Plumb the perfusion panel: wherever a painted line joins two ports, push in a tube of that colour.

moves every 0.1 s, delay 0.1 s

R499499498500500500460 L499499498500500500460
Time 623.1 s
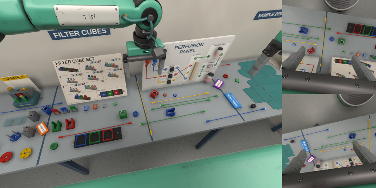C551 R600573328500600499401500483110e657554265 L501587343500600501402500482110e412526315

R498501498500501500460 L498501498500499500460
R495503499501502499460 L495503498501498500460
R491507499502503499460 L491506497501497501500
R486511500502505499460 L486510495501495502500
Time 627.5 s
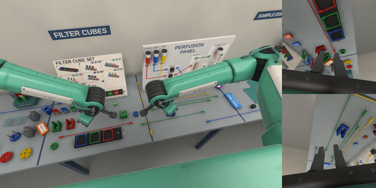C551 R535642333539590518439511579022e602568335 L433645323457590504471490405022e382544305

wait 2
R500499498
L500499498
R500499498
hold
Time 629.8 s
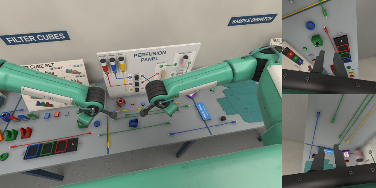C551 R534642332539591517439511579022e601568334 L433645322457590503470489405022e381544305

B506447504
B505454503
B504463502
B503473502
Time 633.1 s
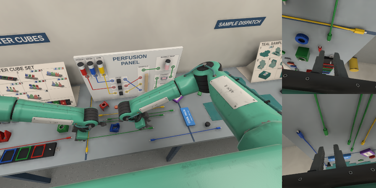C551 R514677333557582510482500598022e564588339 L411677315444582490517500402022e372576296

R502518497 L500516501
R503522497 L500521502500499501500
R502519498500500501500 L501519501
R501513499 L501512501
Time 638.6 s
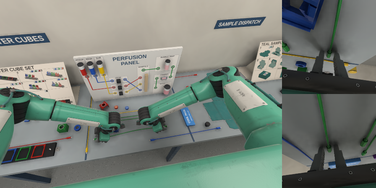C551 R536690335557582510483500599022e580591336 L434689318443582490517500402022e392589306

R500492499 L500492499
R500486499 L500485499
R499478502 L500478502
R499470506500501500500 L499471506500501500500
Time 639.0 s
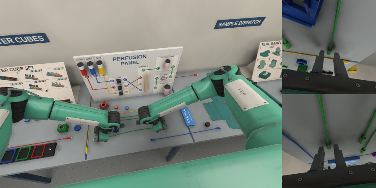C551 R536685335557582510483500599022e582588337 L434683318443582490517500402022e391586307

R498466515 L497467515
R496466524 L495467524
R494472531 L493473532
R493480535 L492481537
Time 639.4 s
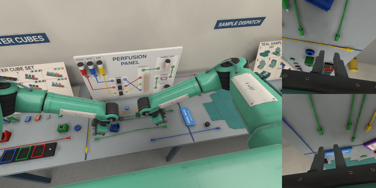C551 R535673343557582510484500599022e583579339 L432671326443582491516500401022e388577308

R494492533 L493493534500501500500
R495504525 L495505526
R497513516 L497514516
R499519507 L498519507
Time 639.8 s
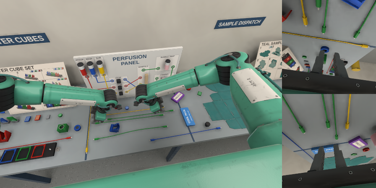C551 R532672356557582509484500599022e580579340 L429671339443582491516500401022e391577309

R500519501 L499519501
R500514499 L500514500
R500507500500501501500 L501508499
hold
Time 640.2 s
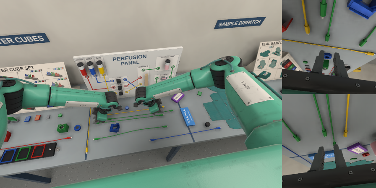C551 R532678356557582509484500599022e578583339 L429677340443582491516500401022e393581309

R500500499
hold
hold
R500504497 L499503502
R501510495 L499509504
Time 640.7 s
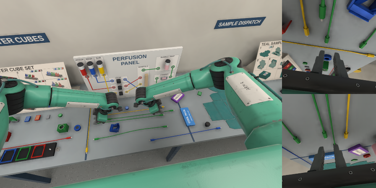C551 R532679356556582509485500599022e578583339 L429678340443582491516500401022e393581309

R501517493 L499516505500501499500
R501520494501501499500 L499520505
R501520495 L500520503
R500515498 L500515500
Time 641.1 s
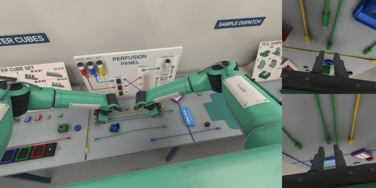C551 R532687354557581509486499599022e576588338 L429686343444582491515500401022e396586309

R500509499 L500509499
R500504499 L500505499
R500501499
R500500499
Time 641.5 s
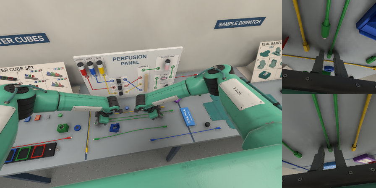C551 R532690354557582509486499599022e575590337 L429689343443582491515500401022e397587309

hold
hold
R500500499500500500478 L500500499500500500478
hold
hold
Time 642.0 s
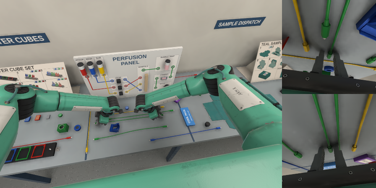C551 R532690354557581508486500599011e575590338 L429689343443582492515500401012e397588310

hold
L500500498
hold
hold
R500495499 L500495498
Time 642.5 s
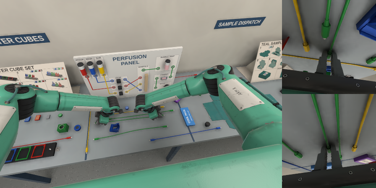C551 R532690354557581508486500599010e575590337 L429689343443582492515500401010e397587309

R499488499 L501488499
R498476498 L502476500
R498467496 L504467498
R501464492 L507464492
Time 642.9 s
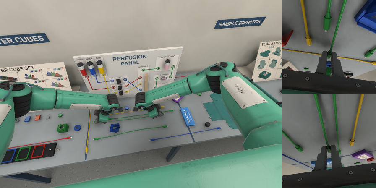C551 R532680353557582509485499599010e577585338 L430679342444582492515500401010e394582309

R505468486 L511467485
R513479476500499500500 L515478472
R521491467 L520489460
R527499462 L524498452
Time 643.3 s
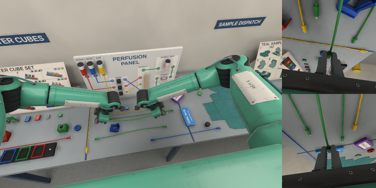C551 R538673342557582510484499599010e585580338 L437671330444582492515500401010e392578310

R528504461 L525503450500499500500
R525512465500500499500e516506493 L521512456e512516502
R519521472499499499500 L515521466
R511530484 L509530479
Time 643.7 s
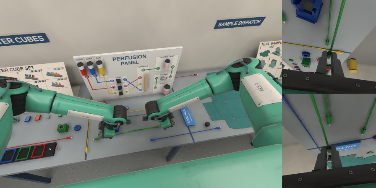C551 R547677331557581510484500599010e592583336 L445676315444582492515501401010e396584310

R505534493 L504534489
R501529497 L501529496
R500519499 L500519499
R500508499 L500509500
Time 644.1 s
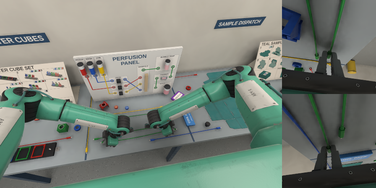C551 R548690329557581509484500599010e591590334 L446688312444582491516500401010e400592309

hold
hold
hold
R499499500501500500512 L499499499500500500512
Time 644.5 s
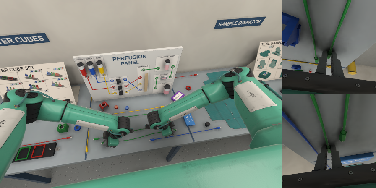C551 R548690329557581509484500599010e591590334 L446689312444582491516500401012e400593309

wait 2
L500499499
hold
L500498499
R500498498 L500497499
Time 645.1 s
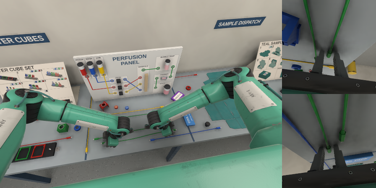C551 R548690329557581510484499599022e591590334 L446688312444582491516500401022e400593309

R500492498 L500492499
R500484499 L500485499
R500475503 L500476503
R500469508 L500470508
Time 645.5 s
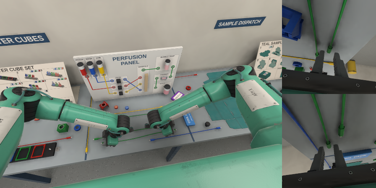C551 R548682330557581510484499599022e592587334 L446681313444582492516500401022e398589310

R501468518 L500468518500499500500
R502470529 L500471529
R503475541 L501476540
R502480549 L502482548
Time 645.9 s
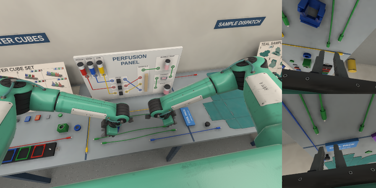C551 R549672341557581510483499599022e596577336 L446671324444582491516500401022e398581312

R502485551 L503487550
R502489548500499500500 L502491547
R502498538 L501499539500500501500
R501508529 L500509528
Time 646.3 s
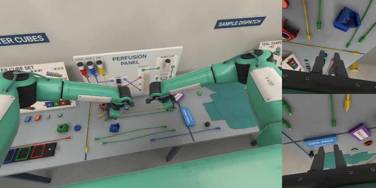C551 R550669362557582510483500599022e594573337 L447668345443582490517499401022e404578315

R500517517 L501518515
R500522507 L500522507
R500520501 L500520501
R500514499 L499514499
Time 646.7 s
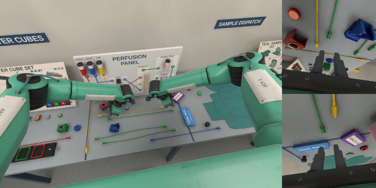C551 R550677366557581510483500599022e591578337 L447676348443581490517500401022e409583315

R500506499 L500507498
hold
L500500499
R499499499
L499499499
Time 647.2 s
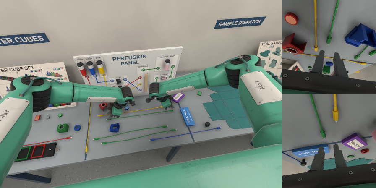C551 R550679366557582510483499598022e590579337 L447678348443582490517500401022e409584315

hold
hold
L499499499
hold
L499499499
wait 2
R499503496500501501500e496501501 L499504500
R499509493 L499509501
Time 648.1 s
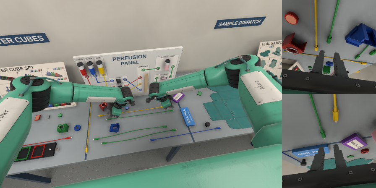C551 R550679366557582510483499599022e590579337 L447678349443582490517500401022e409584315

R500516492499501500500 L499516501500500499500
R500521493499501500500 L499521501
R499520496 L499520500
R499515497 L500515500501500500500
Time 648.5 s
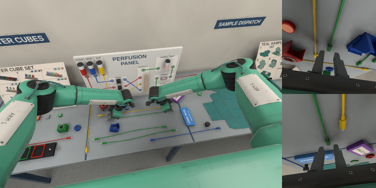C551 R550688363557582508485500599022e588584336 L446687349443582490517499401022e412589314

R500509499 L500509499
R500505499 L500505498
R499501499
hold
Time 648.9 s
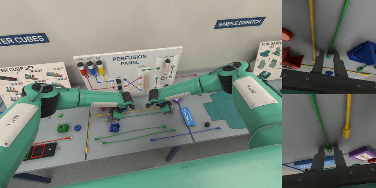C551 R550691363556582509485500599022e587586336 L447689350443582491517500401022e413591314

hold
R499499499500500500478 L500500499500500499478
hold
hold
hold
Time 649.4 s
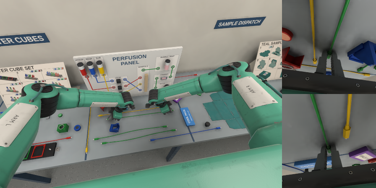C551 R549690363556582508485500599010e587586336 L447689350444582491517500401010e413591314

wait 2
R499495499 L500496499
R499489499 L500490499
R497478499 L501478499500499500500
R497469497500499500500 L503469498
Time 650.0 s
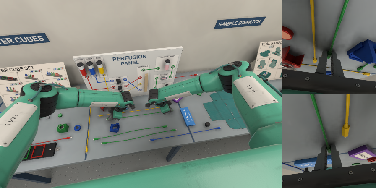C551 R549688363556582509484500599010e588583336 L447686349444582491517500401010e411588314

R502463497500498500500 L508463495500498500500
R508462496500498500500 L514461491500497500500
R519466495500498500500 L524465483500497500500
R529472494500497500500 L532471476500497500500
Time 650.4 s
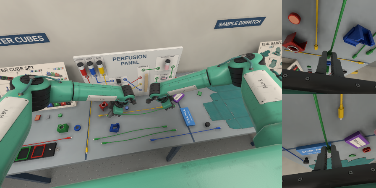C551 R552671362556582511481500598010e597574336 L453670346445583489520500402010e410581316

R535478494500497500500 L536478473500497500500
R535483494500497499500 L534483474499497500500
R526489495 L526489479
R516493496 L516493486500499500500e513495504
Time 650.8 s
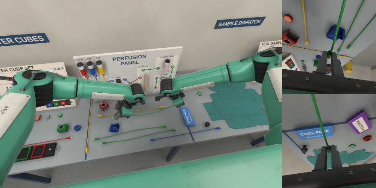C551 R565664360555582513477500597010e609567331 L467662336445582486524500403010e415580318

R506495498500499500500 L506497493500499500500e510492504
L501498497e505496502
hold
hold
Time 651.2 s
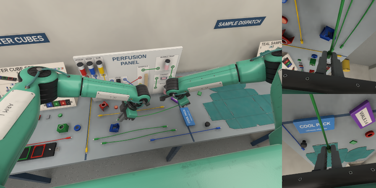C551 R568663360555583513476500597010e611566329 L469662335445582486525500403010e418578319

hold
hold
L499500499
hold
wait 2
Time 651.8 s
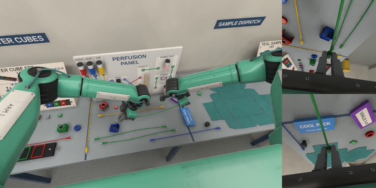C551 R568663360555583513476500597010e611566329 L469662335445582486525500403010e418578319

B501497500
B505488500
B511475500
B517462500
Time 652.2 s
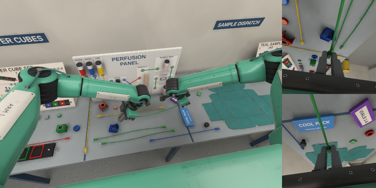C551 R568663361555582514476500597010e611566330 L470662335446583486525500403010e418578319

B522452500
R504502501 B524445500
B525443500
B524445500
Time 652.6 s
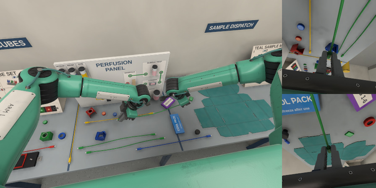C551 R567664360555583513476500597010e608566327 L469662334445582486525500403010e415578317

B522450500
B518458500
B514469500
B508482500
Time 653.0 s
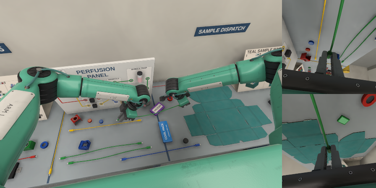C551 R567664359555583513476500597010e610566329 L468662334445582486525500403010e416578318

hold
hold
hold
hold
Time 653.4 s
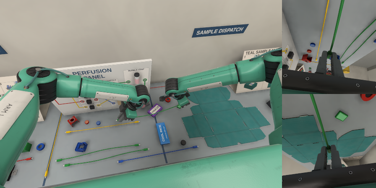C551 R568663360555582514476500597010e612566330 L469662335445583486525500403010e418578319

hold
hold
hold
hold
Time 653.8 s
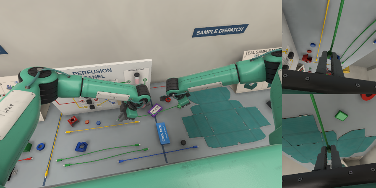C551 R568664360555583513476500597010e611566329 L469662334445582486525500403010e418578319

hold
hold
R503503499 L503504497
R506509498 L506509494
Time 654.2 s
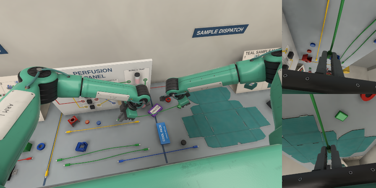C551 R569664360555582513476500597010e612567329 L470663334445582486525500403010e418578319

R510518497500499500500 L509518492500499500500
R511525497500498500500 L511526490
R512534498501497499500 L512535490500498500500
R511539498 L511539491
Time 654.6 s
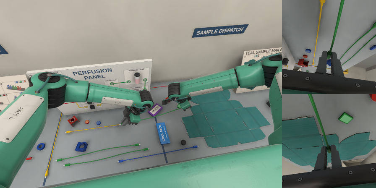C551 R573677359555582515474500596010e612572328 L475675331445582484527500404010e424586318

R507538498500498500500 L506538493501499500500
R502531499 L503532496501499499500
R500521499500499500500 L501522498
R499512499 L499513498
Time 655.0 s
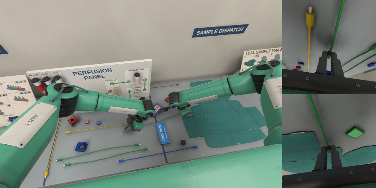C551 R575689359555582516472500596010e609579328 L476688329446582484528500404010e429594315

R499505498 L499505499
hold
R500499499
hold
hold
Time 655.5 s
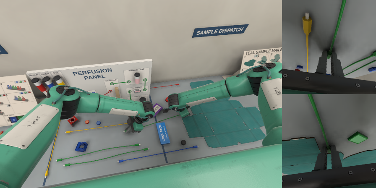C551 R575690359555582516472500596010e608581328 L476689330446583484528500404010e429595315

hold
R499499499500499500512 L499500499500500500512
hold
hold
hold
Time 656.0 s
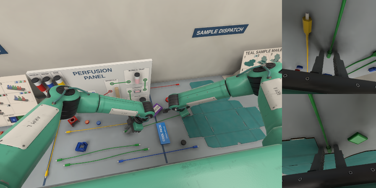C551 R575690359554582516471500596022e608580328 L476689330446583484528500404022e429595315

R500498499 L499498499
R500496499 L499497499
R499492499 L499492499
R499485499 L500486499500500501500
R496478498501501500500 L497478499
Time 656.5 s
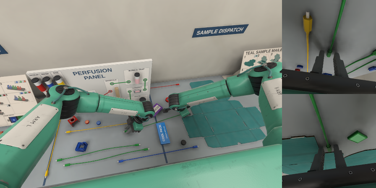C551 R575687359555582516471500596022e610579328 L476686330445582484528500404022e429594315

R492472497e501485503 L492472498500501501500
R483471495500501500500 L481471498500501502500
R472473494500502499500 L470474498499501502500
R460480492500502499500 L458480498499501503500
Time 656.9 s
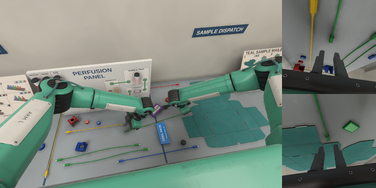C551 R570677358555582516473500596022e608573330 L471676329444581485527501404022e420586317

R450486490500502500500 L449486498499502503500
R445491489500502500500 L443491498499502503500
R443492488500502500500 L441492497499502503500
R443493488500502500500 L441492497500502503500
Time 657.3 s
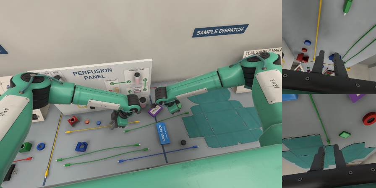C551 R550672354556582514475500597022e594576336 L450670329440579485524500403022e403579315

R443493488500502500500 L442493497500502503500
R443493488500502500500 L442492498499502503500
R443493488500502500500 L441492498499501504500
R444493488500502500500 L441492498499501504500
